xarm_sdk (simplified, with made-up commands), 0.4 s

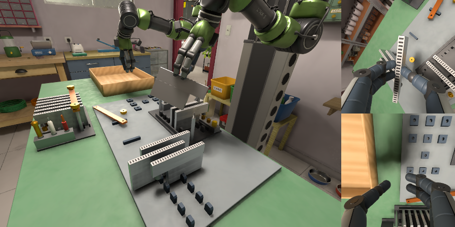R 556 -313 169, 0 0 -100, -12 99 0, 28, tips 0 -23 145, 12 22 146, -12 23 147. L 547 133 239, 59 10 -80, -63 -56 -54, 7, tips 0 12 144, 12 -12 146, -12 -11 146. Base. Camera 804 479 348, -48 -74 -47, -85 53 2
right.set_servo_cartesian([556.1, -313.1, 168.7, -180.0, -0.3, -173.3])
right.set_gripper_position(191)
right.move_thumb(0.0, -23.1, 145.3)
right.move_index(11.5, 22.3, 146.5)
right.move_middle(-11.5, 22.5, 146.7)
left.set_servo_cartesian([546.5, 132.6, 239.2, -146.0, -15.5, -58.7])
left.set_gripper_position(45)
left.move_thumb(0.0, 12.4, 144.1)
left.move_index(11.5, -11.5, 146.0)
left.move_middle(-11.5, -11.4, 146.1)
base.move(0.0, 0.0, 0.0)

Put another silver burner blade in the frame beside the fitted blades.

right.set_servo_cartesian([555.9, -313.2, 168.9, -179.9, -0.3, -173.3])
right.set_gripper_position(190)
right.move_thumb(0.0, -22.3, 145.5)
right.move_index(11.5, 22.3, 146.4)
right.move_middle(-11.5, 22.8, 146.6)
left.set_servo_cartesian([514.4, 86.9, 237.7, -167.6, -9.4, -21.9])
left.set_gripper_position(0)
left.move_thumb(0.0, 0.6, 138.7)
left.move_index(11.5, -1.5, 142.2)
left.move_middle(-11.5, -2.0, 142.7)
